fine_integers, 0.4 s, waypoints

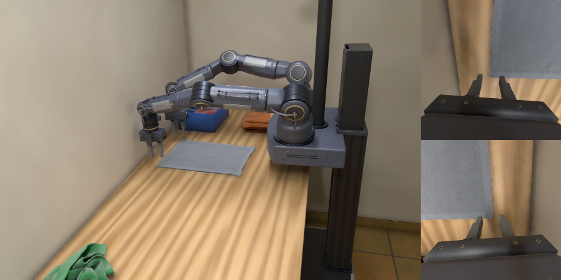R 644 -123 57, -8 1 -100, 99 -8 -8, 37. L 665 138 57, -8 1 -100, -99 7 8, 38. Base. Camera 15 1540 809, 25 -88 -41, -97 -25 -5
64414,-12299,5678,-22673,-20886,781,3716,66481,13812,5732,21043,-22623,-877,3752,0,0,0

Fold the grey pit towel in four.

63939,-12462,1608,-22676,-20884,781,3716,65505,13682,1667,20946,-22703,-891,3752,-2,0,0
